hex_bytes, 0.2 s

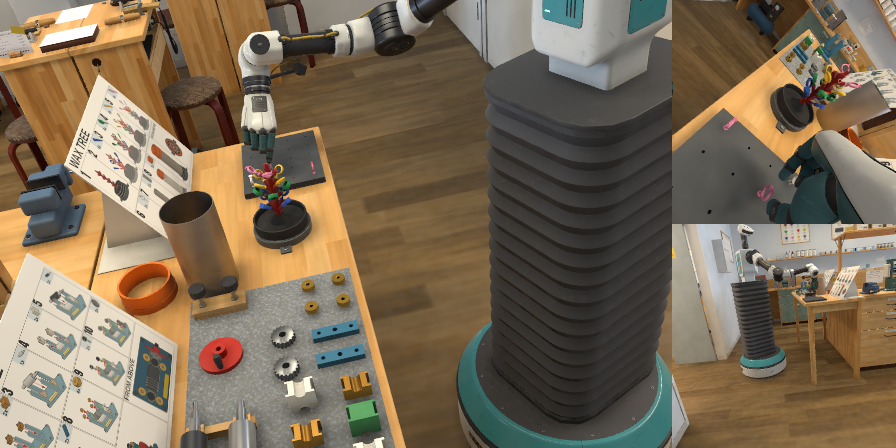R -282 741 1269, -17 98 -3, 14 0 -99, 13, tips 15 27 125, 15 66 125, 7 43 74, -10 40 66, -22 39 59. Base. Camera 1657, -10 60 79, 99 16 0

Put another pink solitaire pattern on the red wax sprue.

8087FB8987E37F37E8DE0800800800800800800800800800800800800800800800800800800
